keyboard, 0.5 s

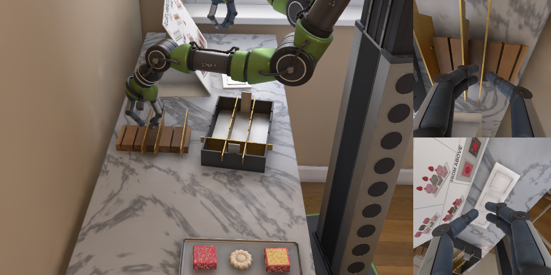R 54 704 1626, 0 100 0, 85 0 53, 12, tips 0 -15 145, 12 14 146, -12 14 146. L -174 803 1164, 4 100 8, -100 4 6, 12, tips 0 15 145, 12 -14 147, -12 -14 147. Base. Camera 1725, 0 59 80, 100 0 0

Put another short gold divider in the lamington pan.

R> x1 L> f10 x12 thumb 0 -7 1 index 0 8 0 middle 0 8 0
